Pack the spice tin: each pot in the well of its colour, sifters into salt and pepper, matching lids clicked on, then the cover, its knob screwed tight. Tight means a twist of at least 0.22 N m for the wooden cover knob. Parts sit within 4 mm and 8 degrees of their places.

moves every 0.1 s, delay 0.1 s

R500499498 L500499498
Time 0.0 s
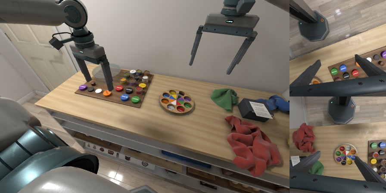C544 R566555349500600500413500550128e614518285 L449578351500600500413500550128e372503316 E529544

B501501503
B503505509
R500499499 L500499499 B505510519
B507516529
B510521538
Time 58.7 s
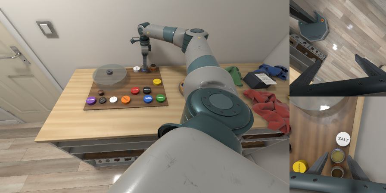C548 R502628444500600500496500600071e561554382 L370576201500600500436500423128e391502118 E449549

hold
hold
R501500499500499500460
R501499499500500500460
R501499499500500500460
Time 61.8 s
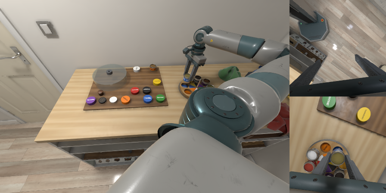C548 R574619397500600500474500597054e629550331 L370576201500600500436500423128e390501119 E449549

hold
hold
R500509498
R499519498
R499527498
R500528499
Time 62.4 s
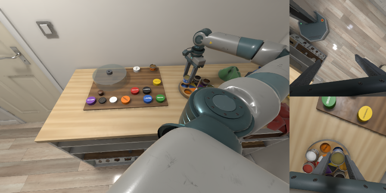C548 R574622396500600500474500597054e629550331 L370576201500600500436500423128e390502119 E449549

R500524499
R500520499
R500516498
R501514499501500500521e498504502
R501510499
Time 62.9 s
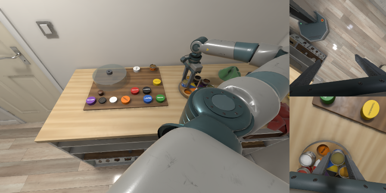C548 R574631396500600500474500597054e628550332 L370576201500600500436500423128e390502119 E449549

hold
R500501499500500500500
R500497499
R500486499
R498475502500499500500
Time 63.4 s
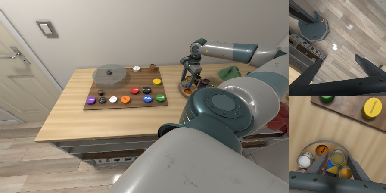C548 R574633396500600500474500597075e628551332 L370575201500600500436500423128e390501119 E449549

R486470512500493500500
R472472525500486500496
R459479536500480500500e469500546
R453486542500476500500e462501550
R450490544500475500500e457501551
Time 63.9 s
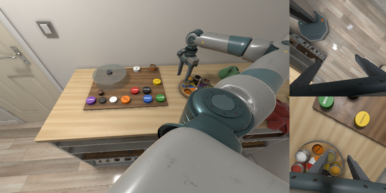C548 R566623404500600500460500592071e624549340 L370575201500600500436500423128e390501119 E449549

R450493544500474500500e454500550
R450494544501474500500e453500547
R450496544501474500500
R450497544501474500500
R450498544501474500500
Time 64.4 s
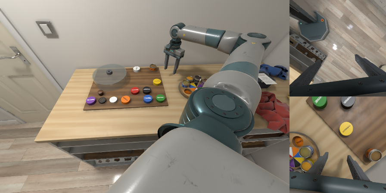C548 R547621422500600499431501573071e607550359 L370576201500600500436500423128e390502119 E449549

R450499545501474500500
R450499544501474500500
R452501542501475500500e440499532
R456502538501478500500e444498528
R466503530501482500500
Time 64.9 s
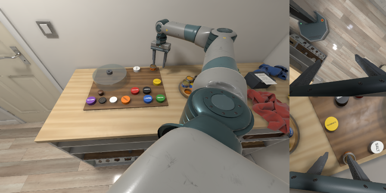C548 R528622439500600499410501545071e585551374 L370576201500600500436500423128e391502118 E449549

R476503522502487500500
R487501513
hold
R499499502501499500500
hold
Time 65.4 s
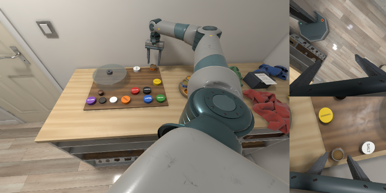C548 R520623447500600500405500531071e572550379 L370576201500600500436500423128e391502118 E449549

R500499499
hold
R500501498
R500508499
R500517499
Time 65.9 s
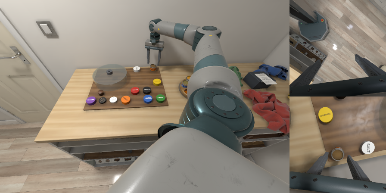C548 R520623447500600500405500531071e571550379 L370576201500600500436500423128e391502118 E449549

R500523499
R500524499
R501518499
hold
hold
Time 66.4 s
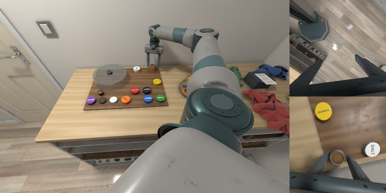C548 R520631447500600500405500531071e571553379 L370576201500600500436500423128e391502118 E449549

R500500499500500500460
R500499499500500500460
R500499499500500500460
R500499499500500500490
R501497498500500500490
R507492492500499500490
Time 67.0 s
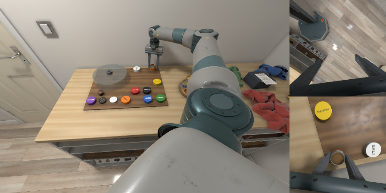C548 R520632447500600500405500531054e570553380 L370576201500600500436500423128e391502118 E449549

R514485483500497500500
R526479469500494500500
R537476457500491501500
R545477448500489501500
R548478444499488501500
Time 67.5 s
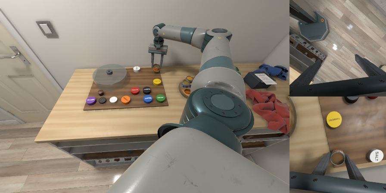C548 R528626438500600501403500525054e581551375 L370576201500600500436500423128e391502118 E449549

R549481442499488500500
R549483442499488500500
R550485441499488500500e556499455
R551486441499488500500e554501451
R551487440499488500500e552502448
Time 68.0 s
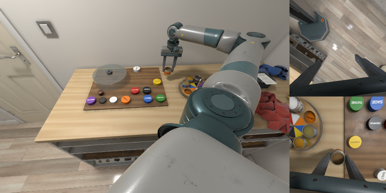C548 R544620418500600501401500511054e606550359 L370576201500600500436500423128e391502118 E449549

R551488440499488500500e548503445 Le499500501
R551491440499488500500e545502442
R550493441499488500500e543503438
R547497444499489500500e538502439
R542500450499490500500e532502443
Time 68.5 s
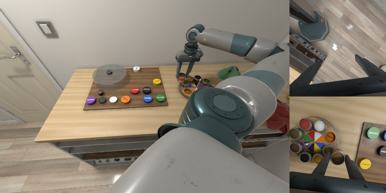C548 R565616394500600501400500493054e625551337 L370576201500600500436500423128e390502119 E449549

R533505461499492500500e523502455
R523508473499494499500e515502469
R513507485
hold
R502501497
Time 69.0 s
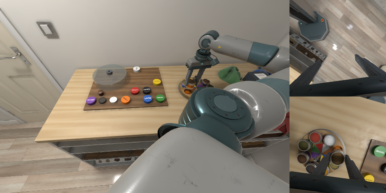C548 R576619382500600500401500484054e634552320 L370576201500600500436500423128e390502119 E449549

hold
hold
R501509498
R501520498
R501528499
R500529499
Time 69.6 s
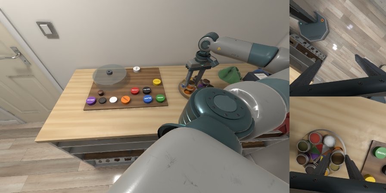C548 R576621381501600500401501484054e634552320 L370576201500600500436500423128e390502119 E449549

R500525499e500506500
R500520499e501506499
R500517499
R501515499500500500521
hold
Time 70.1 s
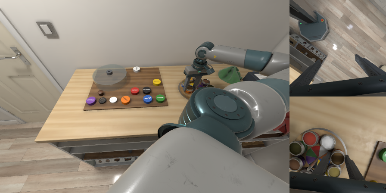C548 R576631381500600500401500484054e634553320 L370576201500600500436500423128e390502119 E449549

R501505499
hold
hold
hold
R500497499
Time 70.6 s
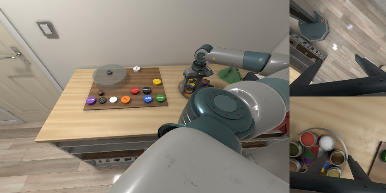C548 R576634381500600500401500484075e634553321 L370576201500600500436500423128e390502119 E449549

R500487499
R497475499500501500500
R481468497500507500500
R462467494500513501492e490499521
R444474491500519500500e483502535
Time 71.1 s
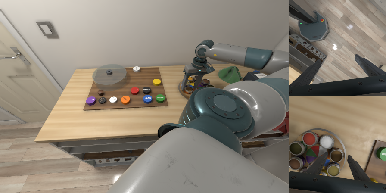C548 R573627381500600500401500487074e634552321 L370576201500600500436500423128e390502119 E449549

R433483490500522500500
R429491489500524500500
R427495488500524500500
R426498488500525501500
R426500487500525501500
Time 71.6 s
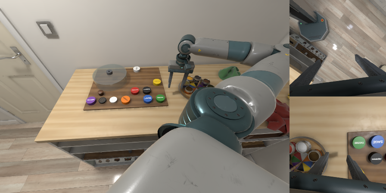C548 R548622377501600500401501517067e625552338 L370576201500600500436500423128e390502119 E449549

R426501488500525501500
R426502488500525501500
R426503488500525501500
R427504487500525501500
R427505487500525501500
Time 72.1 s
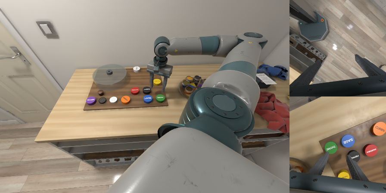C548 R522622374501600500411500546067e605550360 L370576201500600500436500423128e390502119 E449549

R427506488500525501500e427499544
R426506488500525501500e424499540
R426506488500524501500e422498534
R426507488500524501500
R427507488500524501500
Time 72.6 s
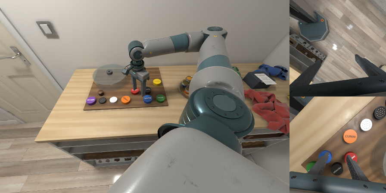C548 R490625369501600500433501575067e577550377 L370576201500600500436500423128e391502119 E449549

R427508488500525501500
R428508488500525501500
R433509489500523501500
R441509490501520501500e437502505
R455508493501516501500e449502501
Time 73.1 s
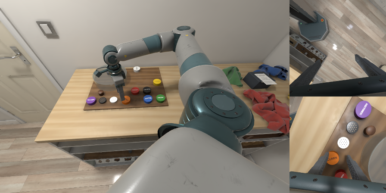C548 R462629365501600499461501592067e547552385 L370576201500600500436500423128e391502118 E449549

R468506495501511501500
R482503497500507501500
hold
hold
hold
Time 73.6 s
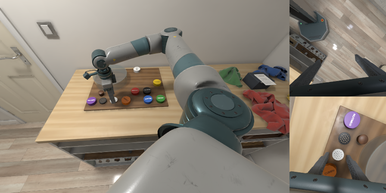C548 R452632364500600500473500596067e533553386 L370577201500600500436500423128e391503118 E449549

R500499500
hold
R501500500
R501505500
R501511500
R501515500
R501516500
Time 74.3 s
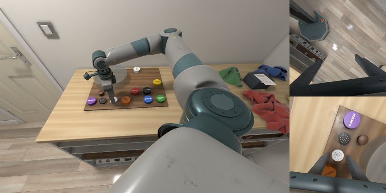C548 R451634364500600500473500596067e533554386 L370577201500600500436500423128e391503118 E449549

R502512500
hold
hold
R501500499500500500460
R501500499500500500460
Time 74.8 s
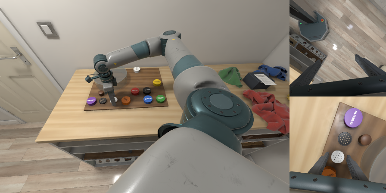C548 R452638364500600500473500596064e533556385 L370577201500600500436500423128e391503118 E449549

R501499499500500500460
R501499500500500500490
R501497500500500500490
R502487500500500500490
R507475500
R522465501500502500500
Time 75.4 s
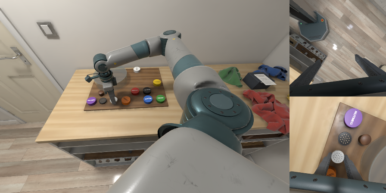C548 R452636364500600500473500596046e533556385 L370577201500600500436500423128e391503118 E449549

R540462502500503500500
R557466502500504500500
R567472503500505500500
R572480503500505499500
R574485504500505499500
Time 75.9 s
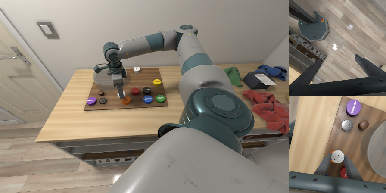C548 R469624365499600500478499597046e549551385 L370577201500600500436500423128e391503118 E449549

R575490504499505499500
R575492504499505499500
R576494503499505499500
R576496503500505499500
R576497503500505499500
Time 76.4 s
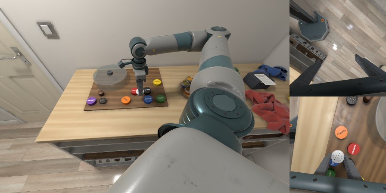C548 R497620366500600500484500599046e579550376 L370577201500600500436500423128e390503118 E449549

R575498503500505500500
R575499503500505500500e570501448
R575500503500505500500e567504443 Le499500501
R575501503500505499500e562506440
R575501503500505499500
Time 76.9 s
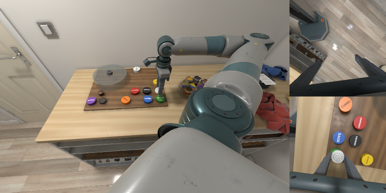C548 R526619368499600500491500600046e608550357 L370577201500600500436500423128e390503119 E449549

R575502503500506499500
R575503503500506499500
R575503503500505499500e541504434
R575504503500505499500
R575505503500505500500
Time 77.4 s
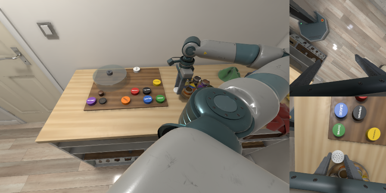C548 R555621370500600500498500600046e629552332 L370577201500600500436500423128e390503119 E449549

R574506503501505500500
R570506503501505499500e520500447
R562506502501504499500e515502455
R549506501500503499500e509503469
R534505501
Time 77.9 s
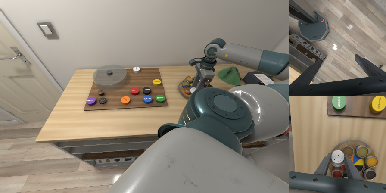C548 R582623371500600500504500600046e638552309 L370577201500600500436500423128e390503119 E449549

R520503501
R510501500500501499500
hold
hold
hold
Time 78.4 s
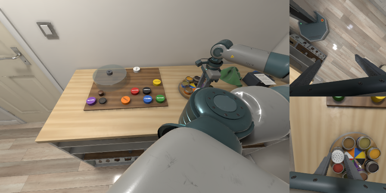C548 R589624371500600500506500600046e640552304 L370577201500600500436500423128e390502119 E449549

R500505500
R499511500
R499514500
R499514500
R500511500
R500509499
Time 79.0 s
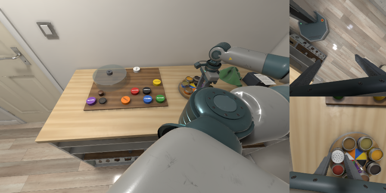C548 R588628371501600499506501600046e639553304 L370577201500600500436500423128e390502119 E449549

hold
hold
R501503500
R501499500e501503498
R501496500
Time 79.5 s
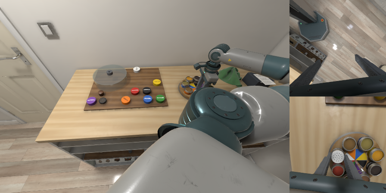C548 R589629372500600500506500600046e640553305 L370577201500600500436500423128e390503119 E449549

R501493499
R500492499
hold
hold
hold
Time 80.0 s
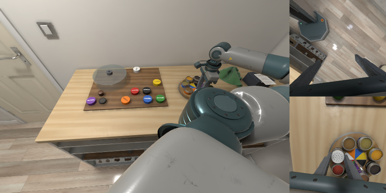C548 R588627371500600500506500600046e639553304 L370577201500600500436500423128e390502119 E449549

hold
R501503500
R501507500501500501520
R501507499
hold
R500502499500500500500
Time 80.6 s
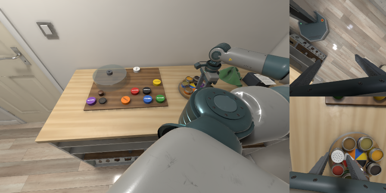C548 R588628371500600500506500600064e640553304 L370577201500600500436500423128e390502119 E449549

R499499500
R493489500
R485479499500501500500e497497510
R468472497e494497520
R451472496500502500496e490497533
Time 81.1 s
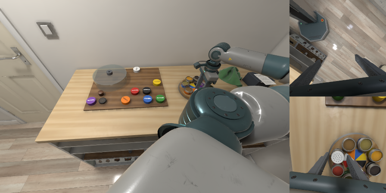C548 R588628371500600500506500600066e639553305 L370577201500600500436500423128e390502119 E449549

R436477495500502500500e484496547
R429484495500503500500e478498556
R426489495e473498562
R425493495500503500500e469497565
R426496494e462497567
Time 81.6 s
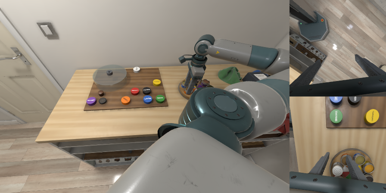C548 R564619370501600500509500600062e634552322 L370577201500600500436500423128e390503119 E449549

R425497494500503501500e457498567
R425499494500503501500
R425500494500503501500
R425501494
R425502494500502501500
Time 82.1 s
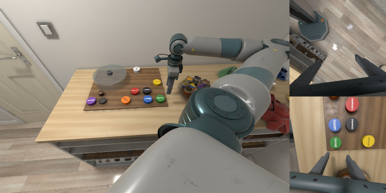C548 R535618369501600500513500599062e617551348 L370577201500600500436500423128e390502119 E449549

R425503494500503501500
R425504494500503501500
R425505494500503501500
R425505494500503501500e422499542
R425506494e420499537
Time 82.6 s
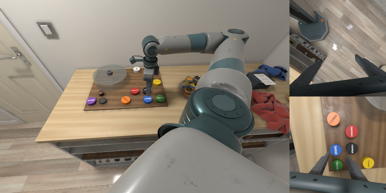C548 R506619367501600500517500599062e590550371 L370577201500600500436500423128e390503119 E449549

R425506494500503501500e419498530
R425507494
R425507494500503501500
R426508494
R426509494500503501500
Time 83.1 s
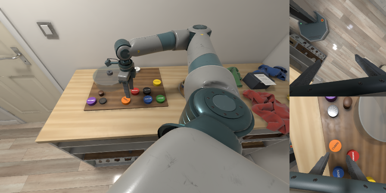C548 R479622365501600500520500598062e559550383 L370577201500600500436500423128e390503118 E449549

R426509494
R426509495501503501500e425504501
R431509495e429503497 Le500498502
R439509496501502501500
R453508496501502501500
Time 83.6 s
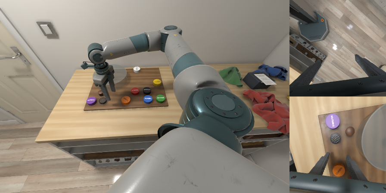C548 R448625364501600500524500597062e529551385 L370577201500600500436500423128e391502118 E449549

R468507498
R482505499
hold
hold
hold
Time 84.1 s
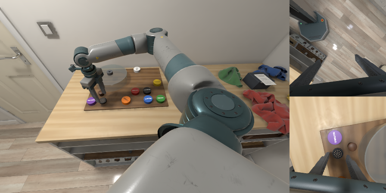C548 R434629363500600500526500597062e516553384 L371577201500600500436500423128e391503118 E449549

hold
hold
hold
R502499500
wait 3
R502509500
R502518500
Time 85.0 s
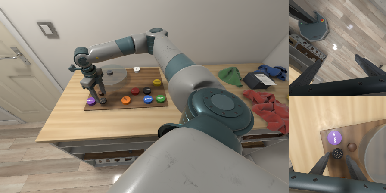C548 R434629363500600500526500597062e516553384 L370577201500600500436500423128e391502118 E449549

R503526500
R502526500
R502519500
hold
hold
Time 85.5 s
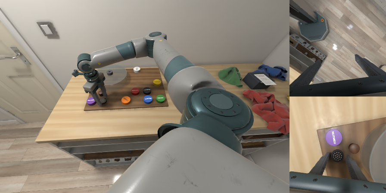C548 R435636363500600500526500597062e516558383 L370577201500600500436500423128e391502118 E449549

R501500499500500500460
R501500499500500500460
R501500500500500500460
R501500500500500500490
R502498500500500500490
R510491502500500500490
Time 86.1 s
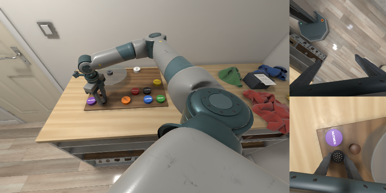C548 R434638363500600500526500597047e516558383 L370577201500600500436500423128e391503118 E449549

R521483506
R538478511
R554477515
R566479519e565486505
R572482520
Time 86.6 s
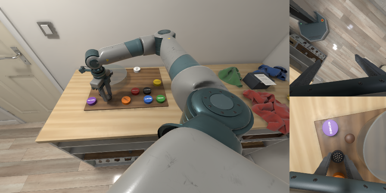C548 R446632366500600501526499597046e526555385 L371577201500600500436500423128e391503118 E449549

R575485521
R575487521
R575488521
R575490520
R575491520
